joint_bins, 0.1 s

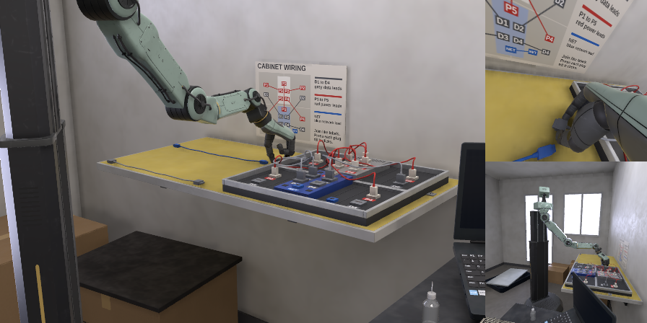R joints -49 38 52 -24 -60 58, 608 535 21, -1 18 -98, 100 3 0, 11, tips 20 34 149, 21 76 151, 8 52 90, -13 48 79. Torso joints 731. Base. Camera 161 -1481 531, 15 96 -24, 99 -16 -2

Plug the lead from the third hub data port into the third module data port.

128 128 128 128 128 128 0 129 133 126 130 123 127 128 128 125 128 128 125 128 128 128 128
